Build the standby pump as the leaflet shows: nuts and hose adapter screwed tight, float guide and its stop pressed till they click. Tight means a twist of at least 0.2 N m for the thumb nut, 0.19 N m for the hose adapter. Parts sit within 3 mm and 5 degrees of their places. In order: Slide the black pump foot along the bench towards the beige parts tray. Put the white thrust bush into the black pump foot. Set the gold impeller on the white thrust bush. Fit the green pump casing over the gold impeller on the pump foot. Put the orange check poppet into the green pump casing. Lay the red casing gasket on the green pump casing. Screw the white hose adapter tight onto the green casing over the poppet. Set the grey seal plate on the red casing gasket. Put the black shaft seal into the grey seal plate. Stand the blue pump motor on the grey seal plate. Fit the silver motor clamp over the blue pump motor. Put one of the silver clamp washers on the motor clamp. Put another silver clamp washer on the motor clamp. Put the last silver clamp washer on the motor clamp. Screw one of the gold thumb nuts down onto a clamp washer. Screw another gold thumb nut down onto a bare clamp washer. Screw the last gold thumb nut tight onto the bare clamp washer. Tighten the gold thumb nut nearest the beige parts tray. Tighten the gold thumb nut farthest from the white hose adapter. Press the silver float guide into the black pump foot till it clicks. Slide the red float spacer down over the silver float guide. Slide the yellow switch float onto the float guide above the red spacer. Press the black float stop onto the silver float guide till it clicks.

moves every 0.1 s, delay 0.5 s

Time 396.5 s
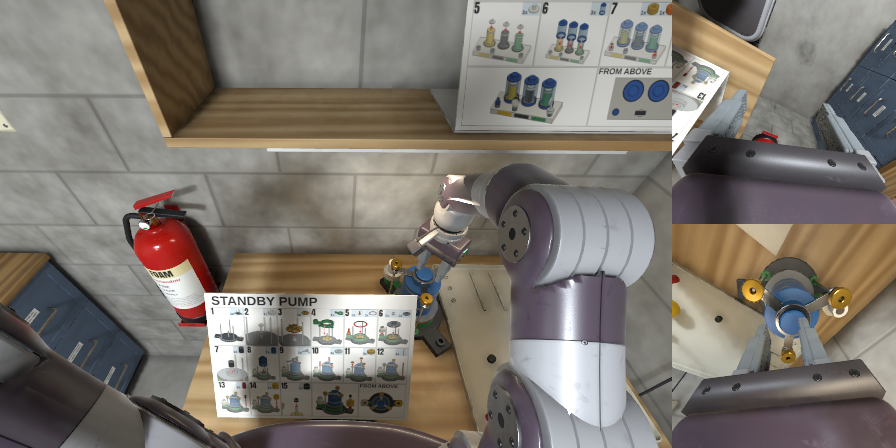C544 R559641353499600501422499562039e553548294 L405651279500600500404500472094e445539262

R512501507500462499500
R512502509500462499500
R511502511501463499500
R511504513501466499500
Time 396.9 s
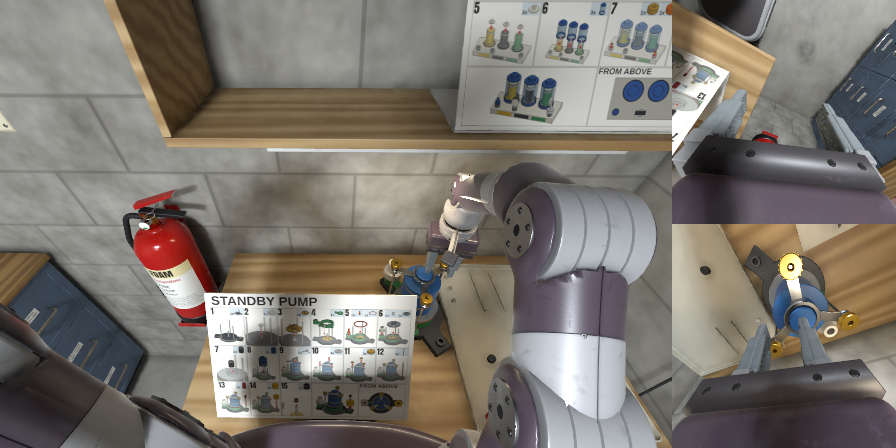C544 R564641354500600500400500510039e555549295 L405651279500600500404500472094e445539262

R509507513500476499500
R505510511500487500500
R502512507501495500500
R501513502
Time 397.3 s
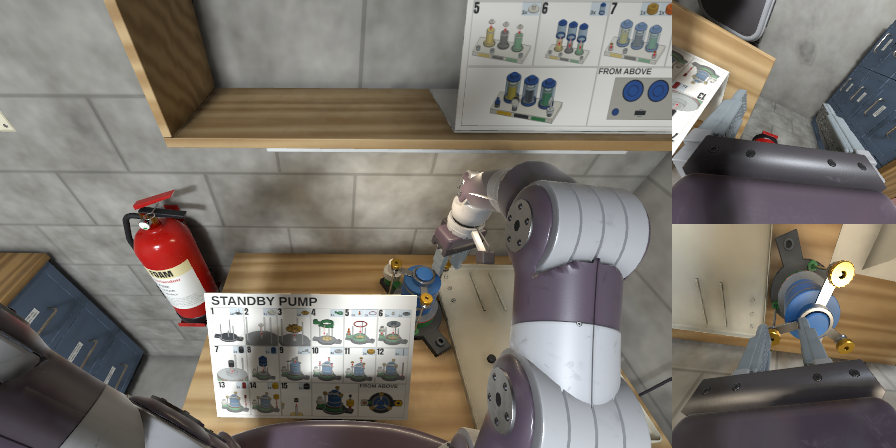C544 R569642357500600500411500454039e557551299 L405651279500600500404500472094e445539262

R500508499
R500502498
hold
hold
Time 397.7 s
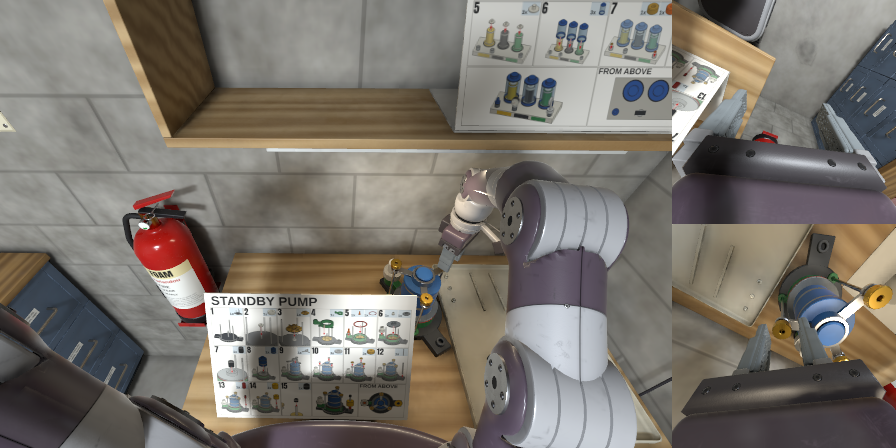C544 R572646363500600500429500429039e559555304 L405651279500600500404500472094e445539262

R500499499500516500461
R500499499500531500500
R500499499500537501500
R501499500500538501500
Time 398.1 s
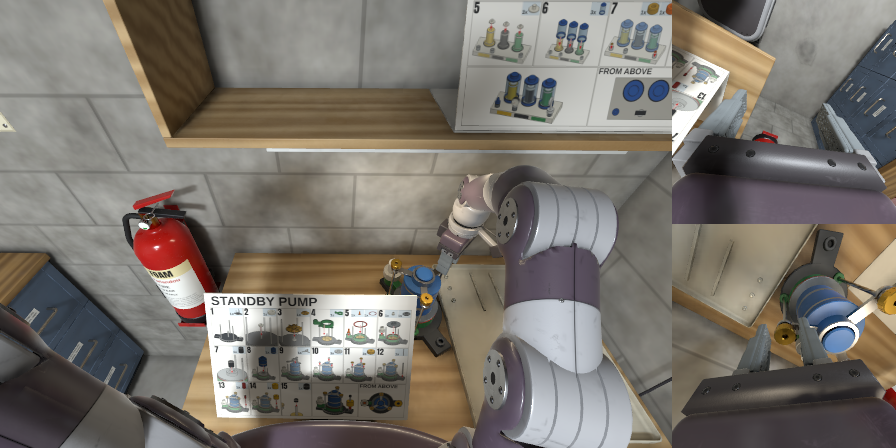C544 R572649363500600500429500429039e559556305 L405651279500600500404500472094e445539262

R501499500500538501500
R502499501500536500500
R502499501500526500500
R503499501500516500500
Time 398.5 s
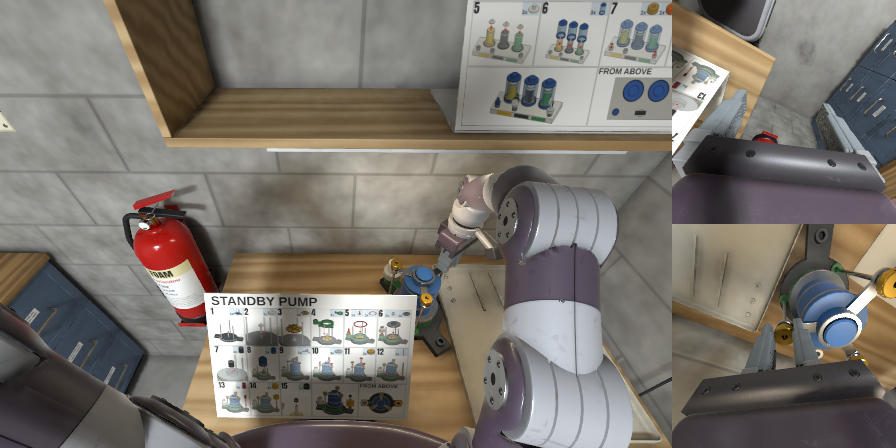C544 R572649363500600500412500453025e559556305 L405651279500600500404500472094e445539262

R503499501501512500500
R503499501501511500500
R503499501501511500500
R504499501501511500500
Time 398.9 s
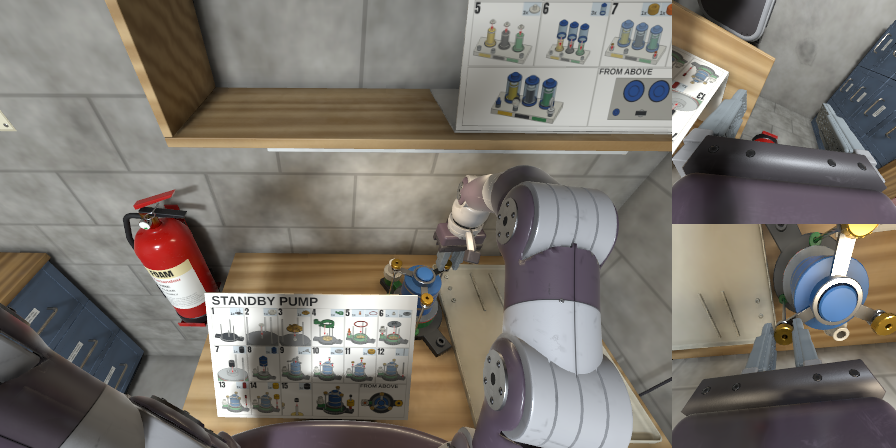C544 R572649363500600500400500504025e559556305 L405651279500600500404500472094e445539262

R504499501500511500500
R504499501500510500500
R504499501501510500500
R504499501501511500500
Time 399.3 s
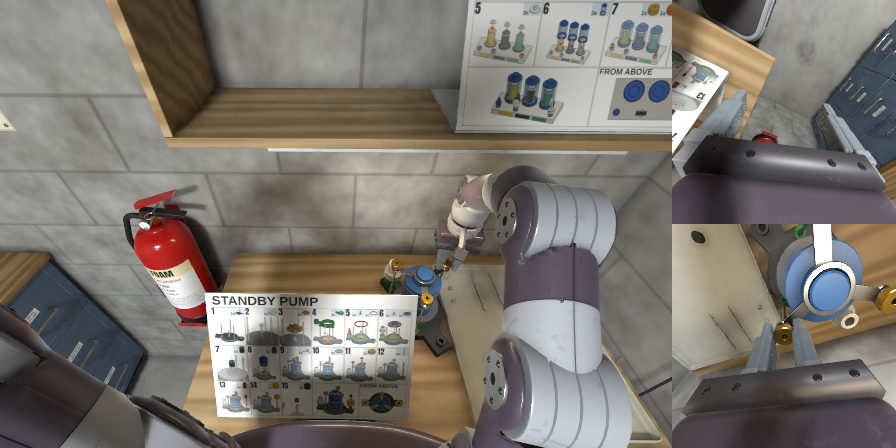C544 R571649363500600500402500522025e559556305 L405651279500600500404500472094e445539262

R504499501501511500500
R504499500501512500500
R505499500501520500500
R505499500501528500500
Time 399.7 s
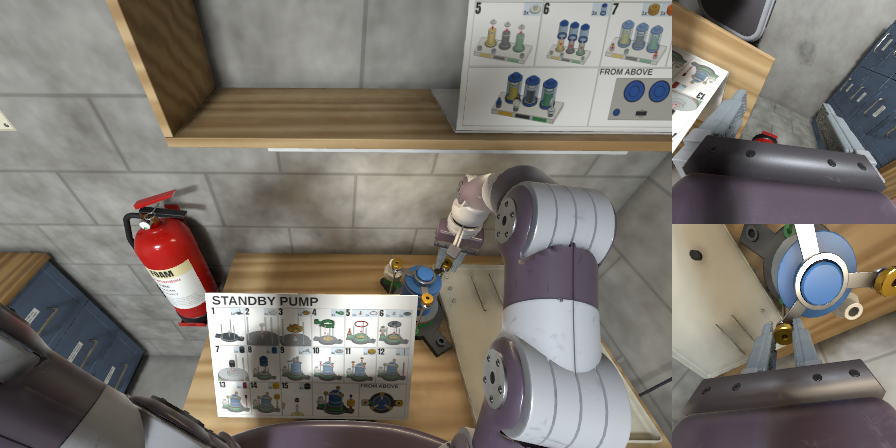C544 R571649363500600499407500537025e560556305 L405651279500600500404500472094e446539262

R505499500500531500500
R505499500500530500500
R506499500501523499500
R506499499501515499500
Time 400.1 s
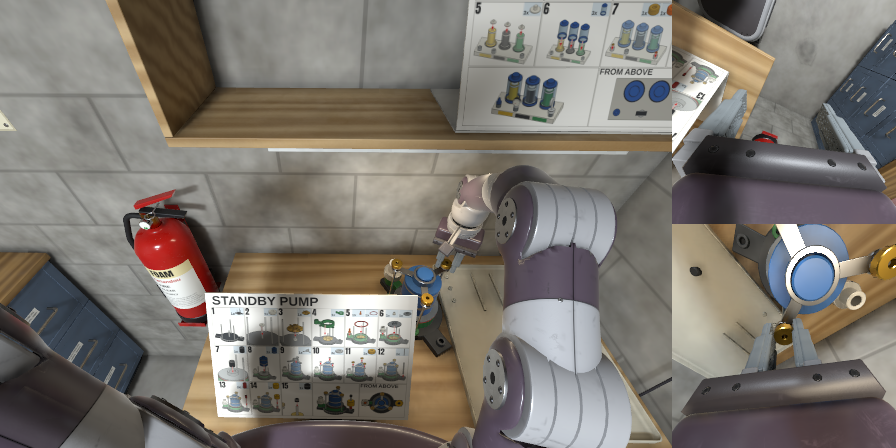C544 R571649363500600500415500553025e560556305 L405651279500600500404500472094e446539262

R506499499500512499500
R505499499500511499500
R505499498500511499500
R505499498500512500500
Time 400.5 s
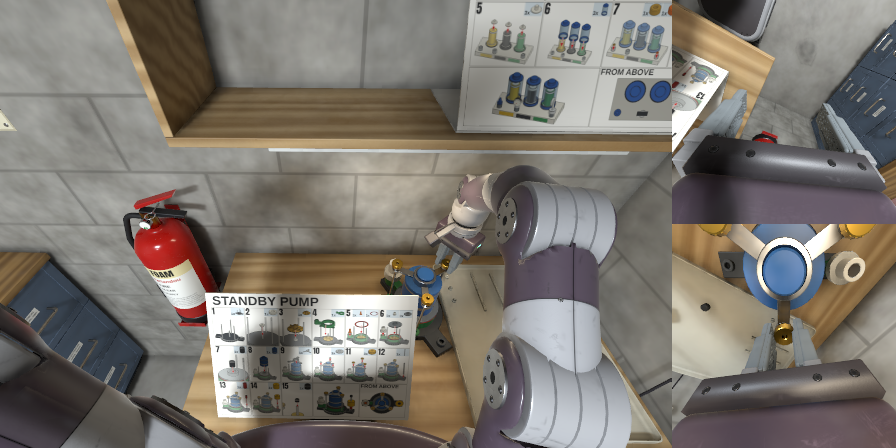C544 R571649363499600500445500584025e560556305 L405651279500600500404500472094e446539262

R504499498500519500500
R504499497500527500500
R503499497500531500500
R502499497499531500500
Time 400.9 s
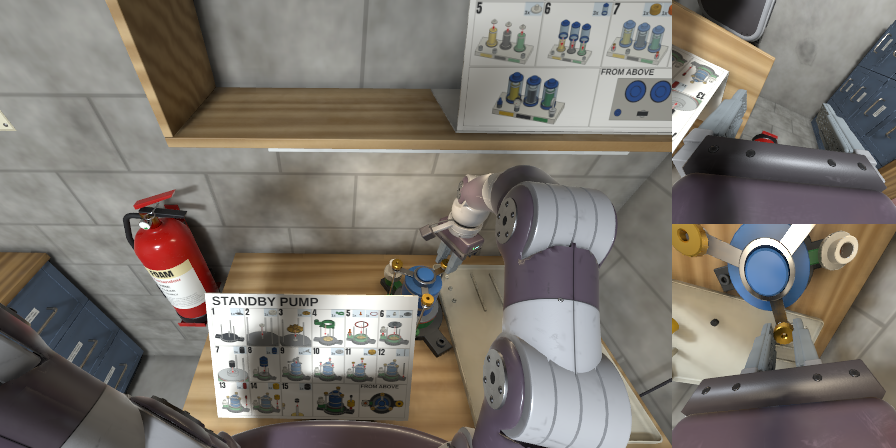C544 R571649363500600500461500592026e560556305 L405651278500600500404500472094e446539262

R500499497499531500500
R500499497500531500500
R500499498500532500500
R500499498500531501500
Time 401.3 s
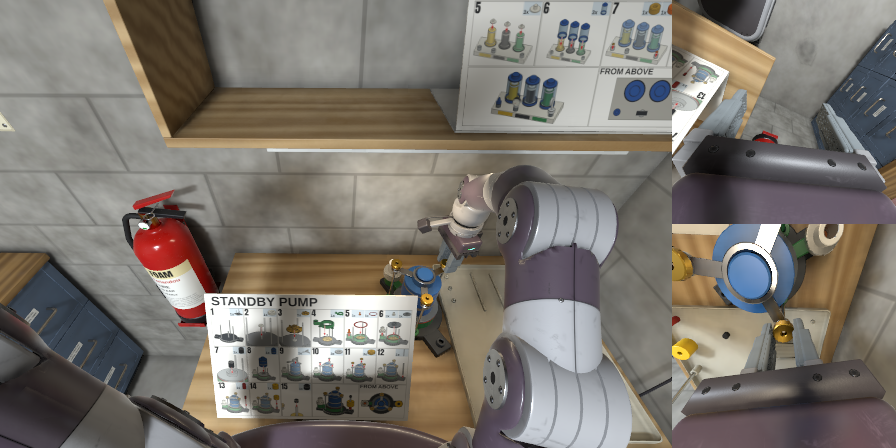C544 R572649363500600501492499600026e559556305 L405651278500600500404500472094e445539262

R500499499500523501500
R500499499500515500500
R500499499500511500500
R500499499500511500500
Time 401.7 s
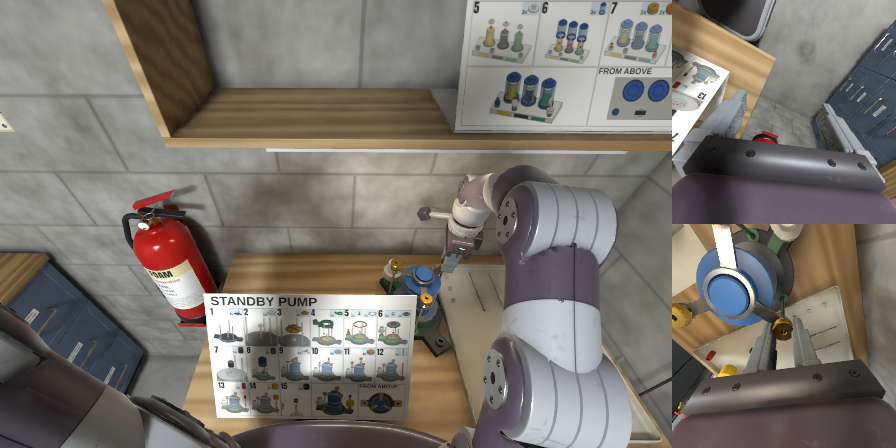C544 R572649363500600500538499592024e559556305 L405651278500600500404500472094e445539262

R500499499500511500500
R500499499500511500500
R500499500500511501500
R501499500500511501500
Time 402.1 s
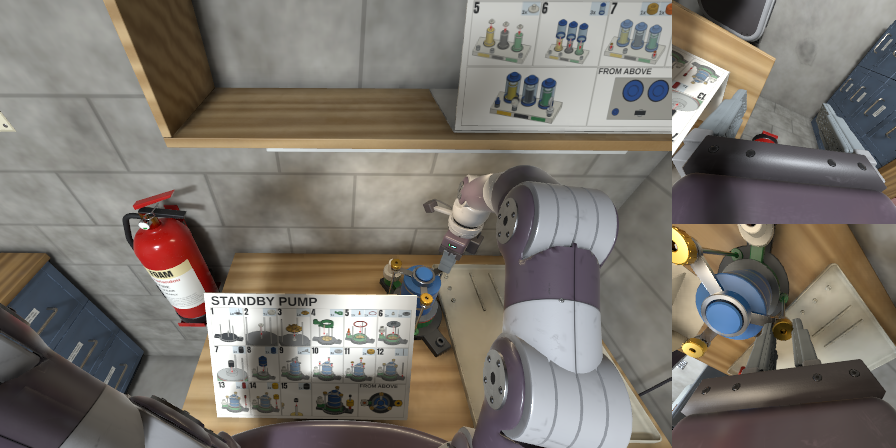C544 R572649363500600500564500577024e559556305 L405651279500600500404500472094e445539262

R501499500500511500500
R500499500500500500500
R500499500500495500500
hold
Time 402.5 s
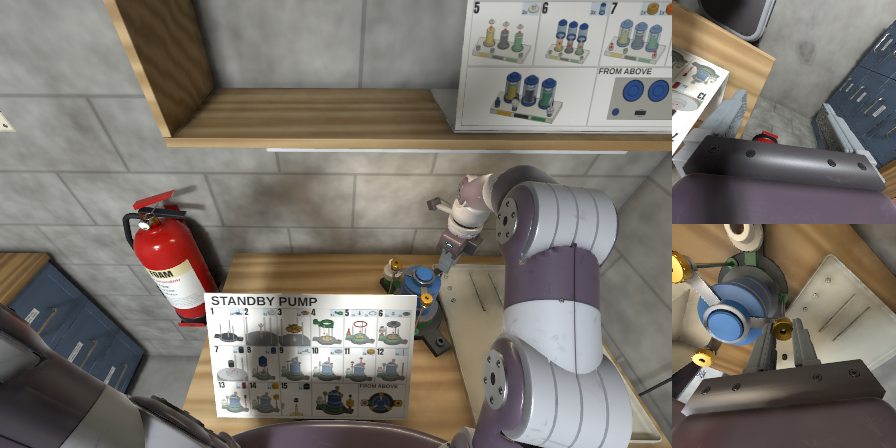C544 R572649363500600500575499566024e559556305 L405651279500600500404500472094e445539262

hold
hold
R501499499500499500515
hold
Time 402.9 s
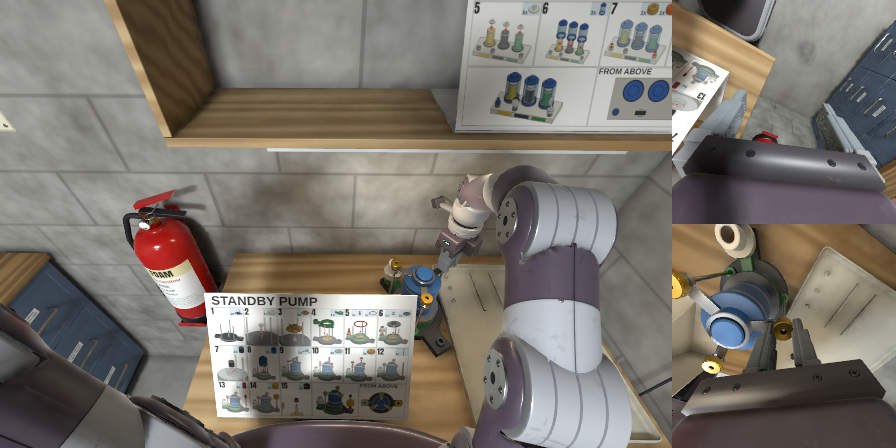C544 R572649363500600500580500561024e559556305 L405651279500600500404500472094e445539262

hold
R500494499
R499487499
R499485495500496500500
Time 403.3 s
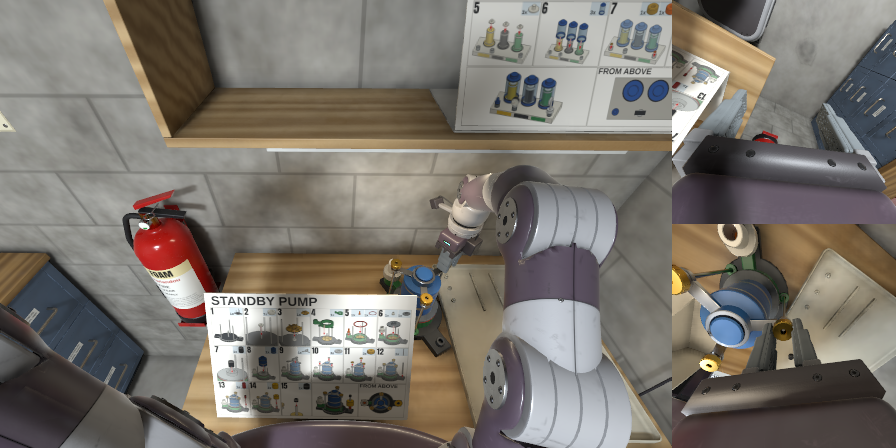C544 R572649363500600500579500561038e559556305 L405651279500600500404500472094e445539262

R499488490500491500500
R498492487500482500500
R498495486500473500500
R497497486500466500500
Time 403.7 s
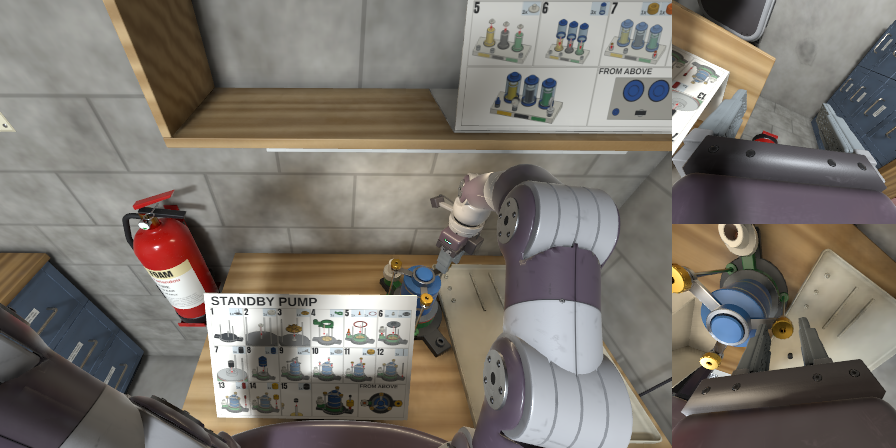C544 R572646363500600500579500562039e559555304 L405651279500600500404500472094e445539262

R497498486500463499500
R497498487500462499500
R497497488500462500500
R497498489500462500500
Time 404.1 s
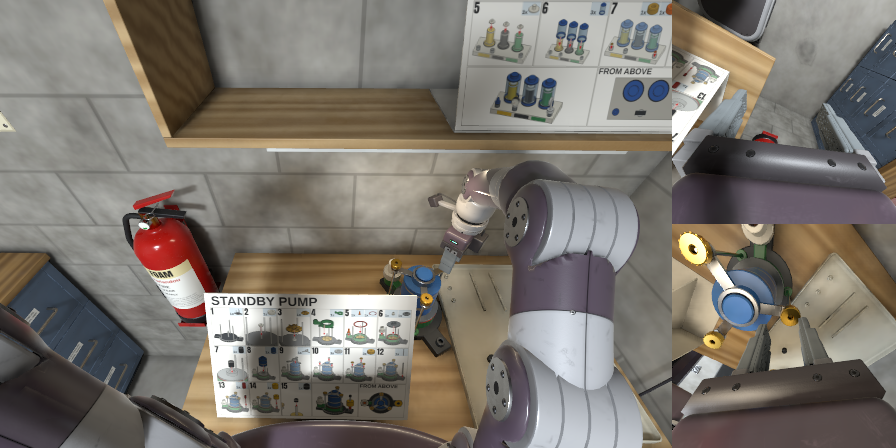C544 R571643358500600500560500580039e558552300 L405651279500600500404500472094e445539262

R497499489500462500500
R496498489500462500500
R496498490500462499500
R495498491500462499500
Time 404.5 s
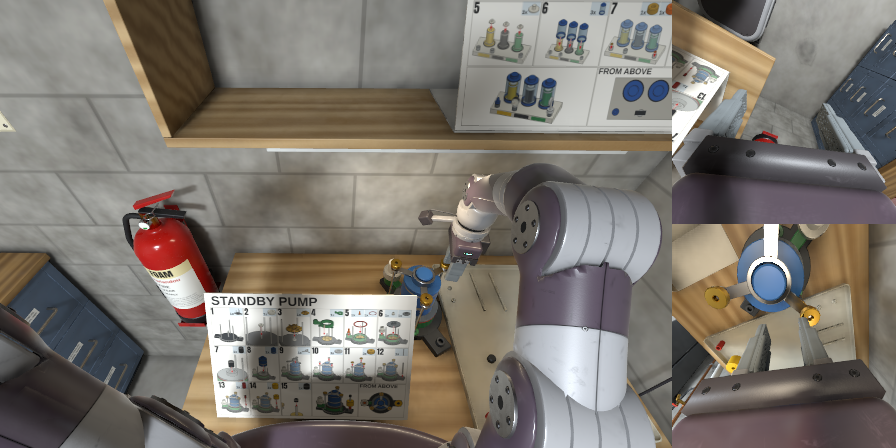C544 R569642353500600501507499600039e557549295 L405651279500600500404500472094e445539262

R495498491500462499500
R495498491500462500500
R494498492499462500500
R493498492499462499500
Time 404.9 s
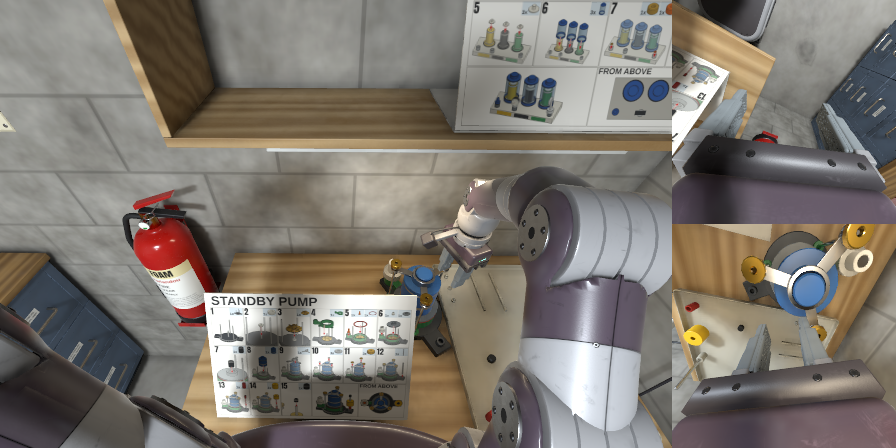C544 R568642349500600501451499587039e556547291 L405651279500600500404500472094e445539262

R493499492500462499500
R492498493500462500500
R492498493500462500500
R491499493500462500500
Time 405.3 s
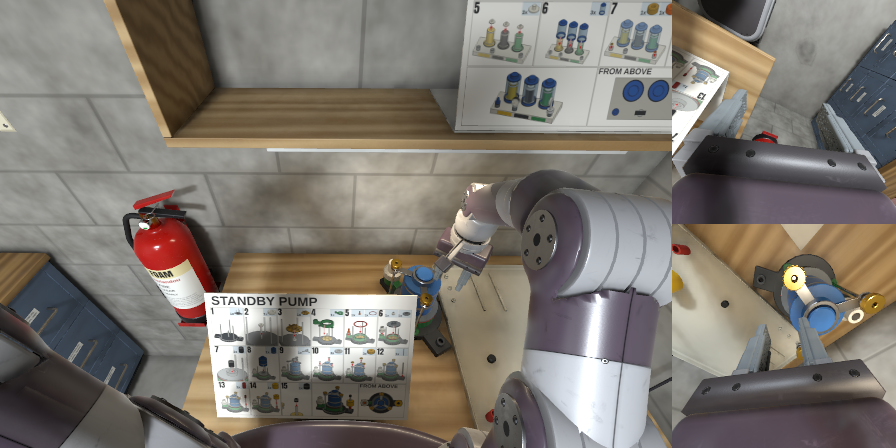C544 R565641345500600501411500546039e555546288 L405651279500600500404500472094e445539262

R490499493500462500500
R489501493500462500500
R489502493500463499500
R488506493500467499500
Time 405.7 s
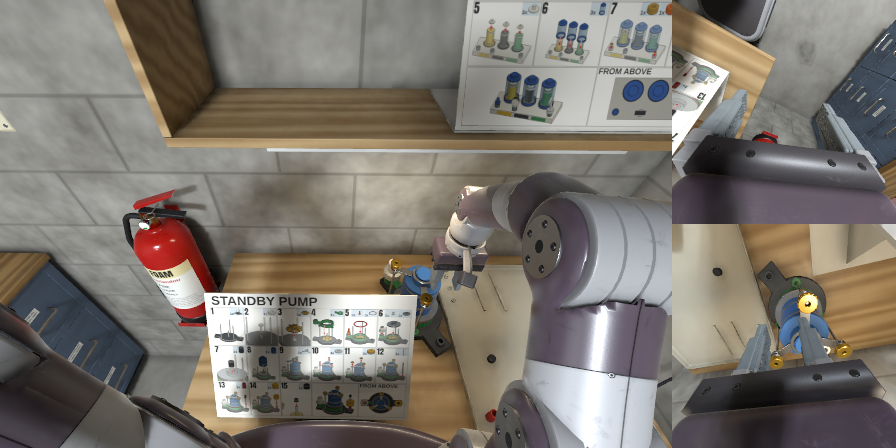C544 R562641342500600500401500490039e553545286 L405651279500600500404500472094e445539262

R488512493500472500500
R492516495500483500500
R497517498500494500500
R500512500
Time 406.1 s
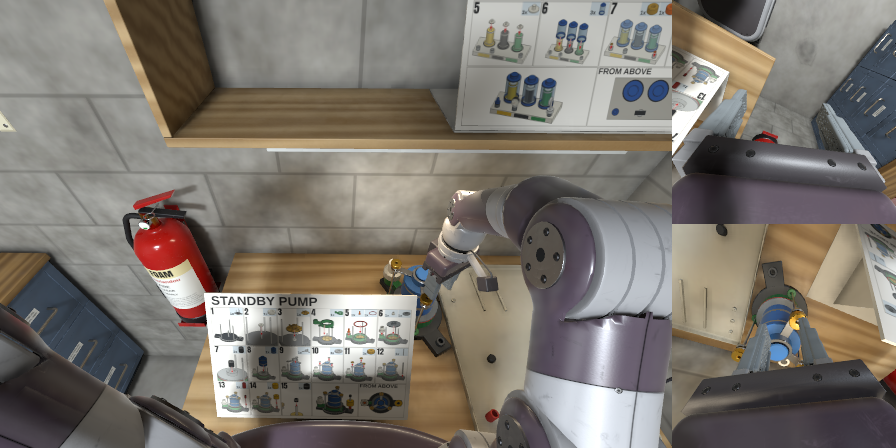C544 R557641340500600500422501437039e551544283 L405651279500600500404500472094e445539262

R501505500
hold
hold
R500499499500515501461
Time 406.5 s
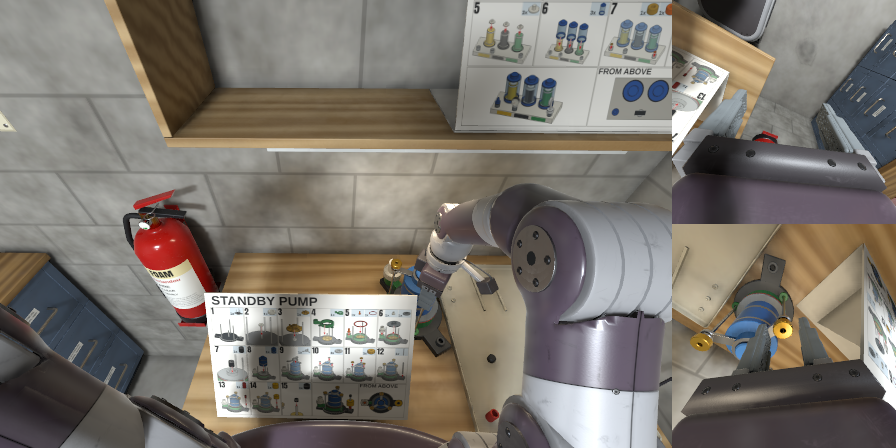C544 R553647338501600500442500418039e550545285 L405651279500600500404500472094e445539262

R500499499500531501500
R500500498500537501500
R500500498500538500500
R500499499499538500500
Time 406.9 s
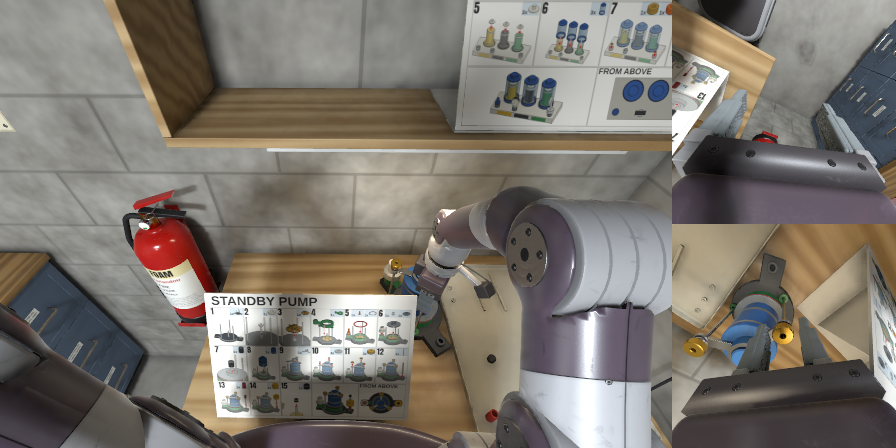C544 R553649338500600500442500419039e550546286 L405651279500600500404500472094e445539262

R500499499499537501500
R500499499500535501500
R500499499500531501500
R501499499500523501500
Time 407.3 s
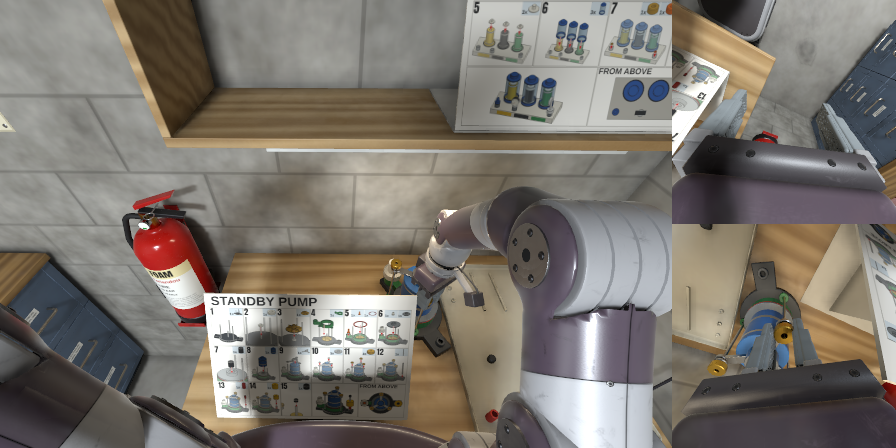C544 R554649338500600501410501457025e550546286 L405651279500600500404500472094e445539262

R501499499500515501500
R501499499500511501500
R501499499500511501500
R501499499500511501500
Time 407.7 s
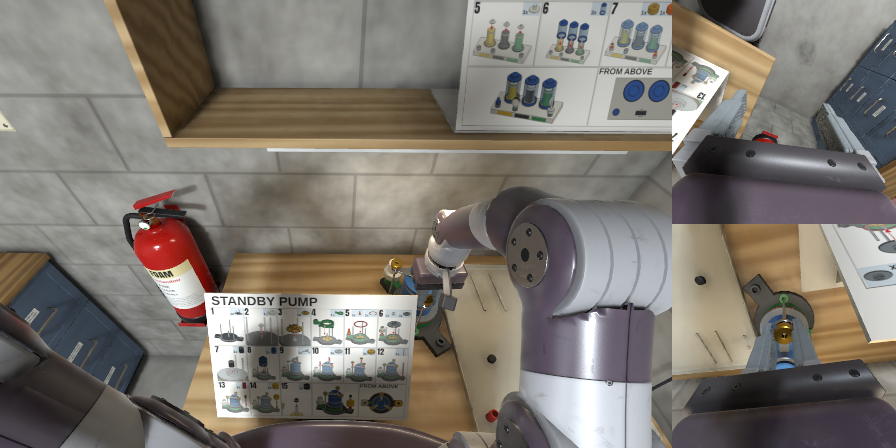C544 R553649338501600500400501508024e550546286 L405651279500600500404500472094e445539262

R501499499500510501500
R502499499500510500500
R502499499500511500500
R502499499500511500500
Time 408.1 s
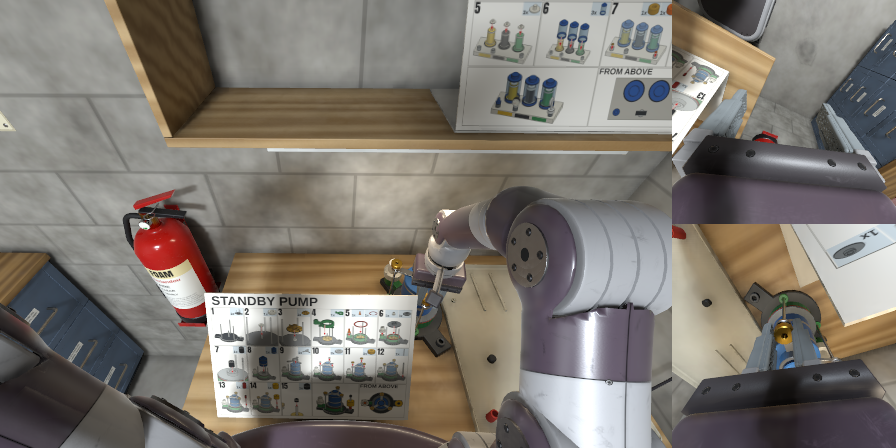C544 R553649338500600500404500527024e551546286 L405651279500600500404500472094e445539262

R502499499500511500500
R502499499500511500500
R502499499500510501500
R502499499500510501500
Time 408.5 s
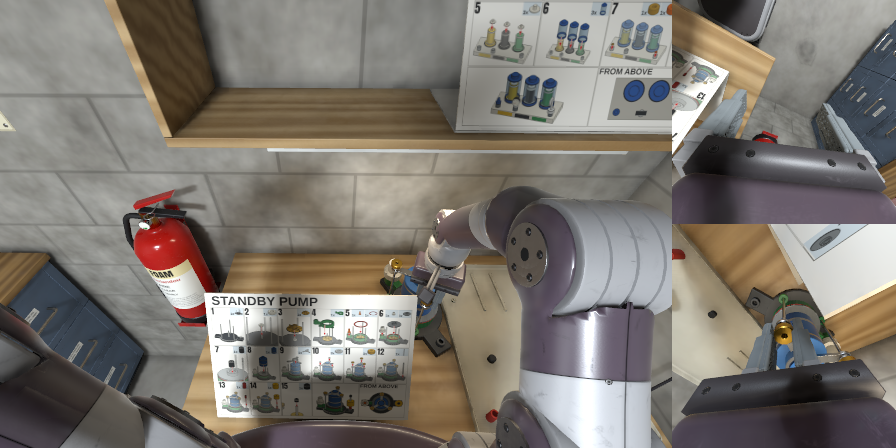C544 R553649338500600500409500542024e551546286 L405651279500600500404500472094e445539262

R502499499500511500500
R502499499500511500500
R502499499500510500500
R502499499500510500500
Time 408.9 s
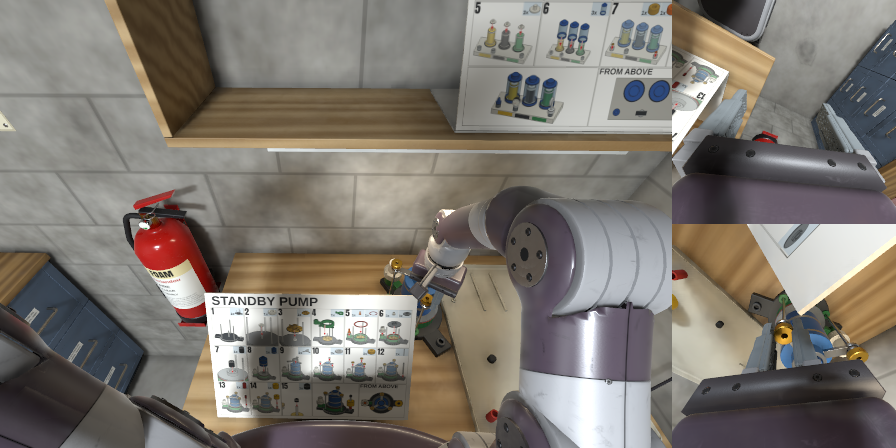C544 R553649338500600500417500555024e551546286 L405651279500600500404500472094e445539262

R502499499500512500500
R503499499500520500500
R503499499500528500500
R503499498500531500500
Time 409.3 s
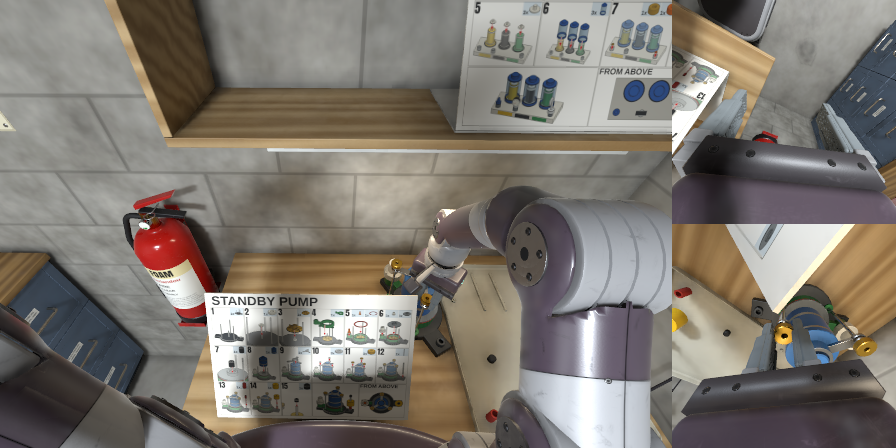C544 R553649338500600500426500568024e551546286 L405651279500600500404500472094e445539262

R503499498500530501500
R503499498500523501500
R503499498500515500500
R503499498500512500500
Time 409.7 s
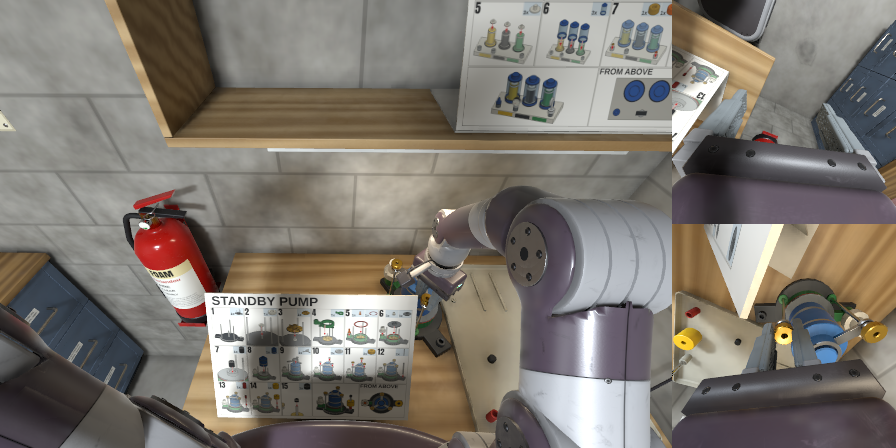C544 R553649338500600500449500586024e551546286 L405651279500600500404500472094e446539262

R503499498500511500500
R503499497500511500500
R503499497500511500500
R503499497500511500500
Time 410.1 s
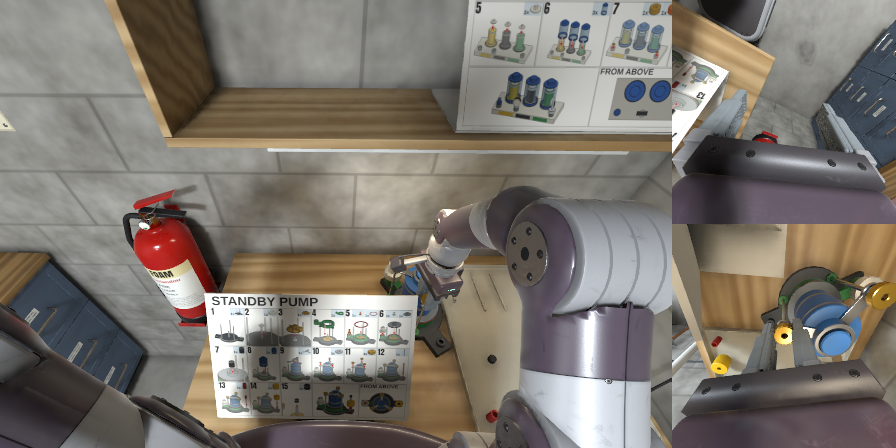C544 R553649338500600500480500598024e551546286 L405651278500600500404500472094e445539262

R503499497500511500500
R503499497500511500500
R503499497499510500500
R501499498500500500500
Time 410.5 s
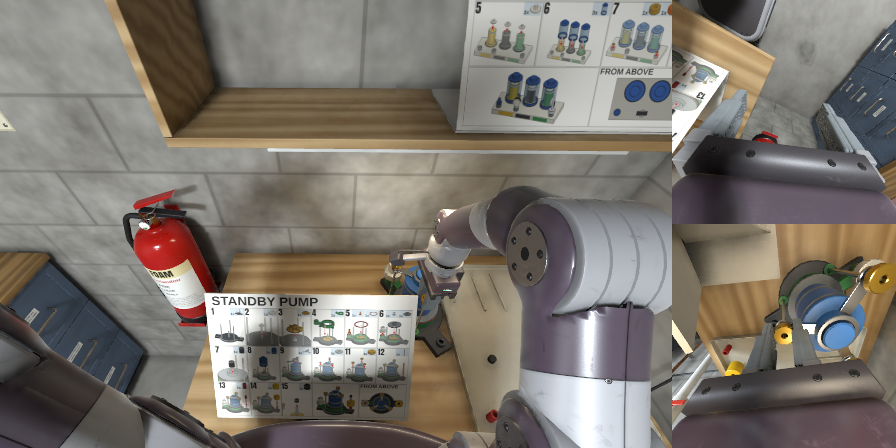C544 R553649338500600501496499600024e551546286 L405651278500600500404500472094e445539262

hold
hold
hold
hold
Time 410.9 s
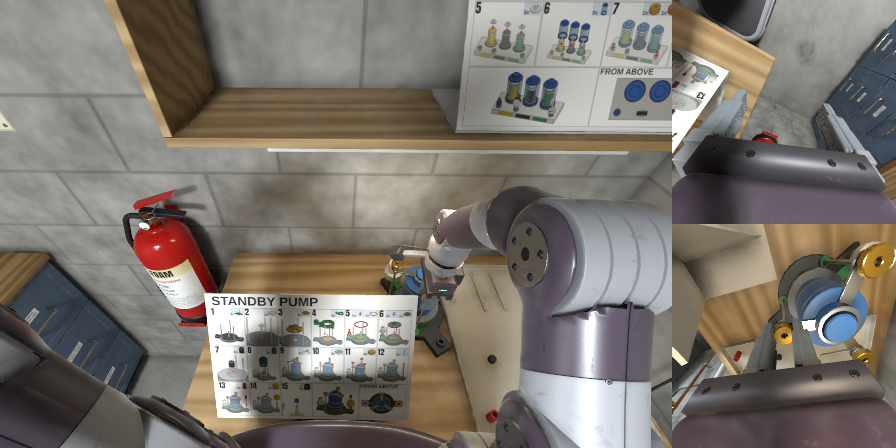C544 R553649338499600501512499599024e551546286 L405651278500600500404500472094e445539262

R502499498500499500515
hold
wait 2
R500500500
R500495500
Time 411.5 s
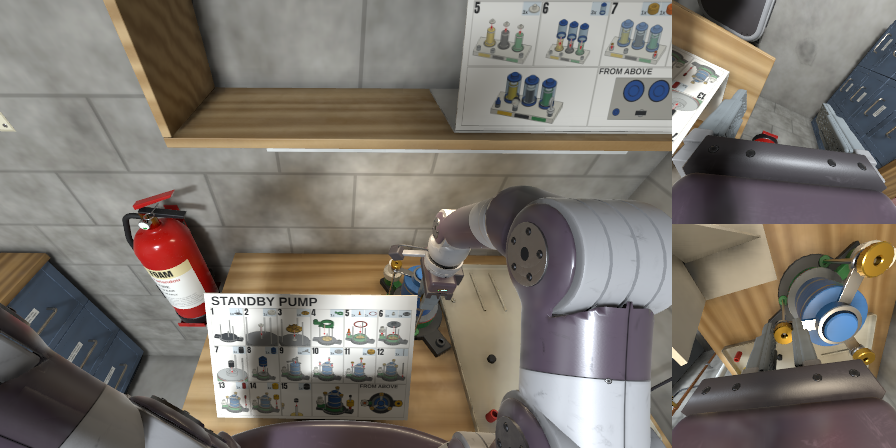C544 R553649338499600501509499600024e551546286 L405651279500600500404500472094e445539262

R500488500
R503485497
R509488494
R519492489
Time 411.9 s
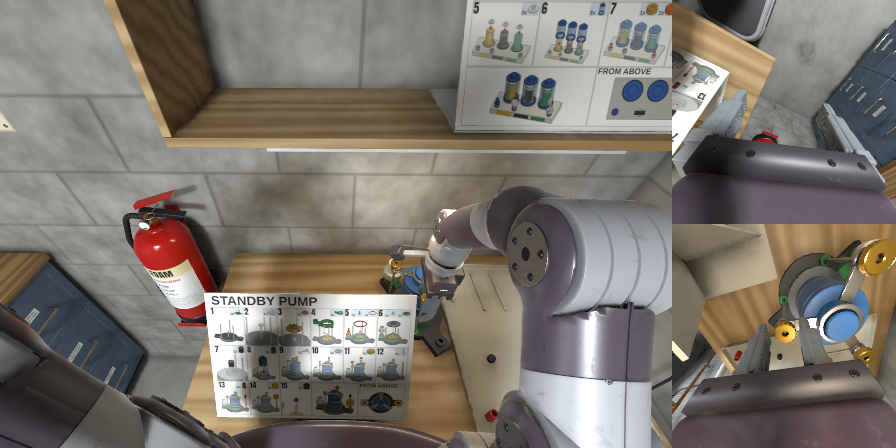C544 R553649338499600501508499600039e550546286 L405651279500600500404500472094e445539262

R529493482
R538494477
R544494474500500499487e510492485 Le500501500
R547495472e510493487
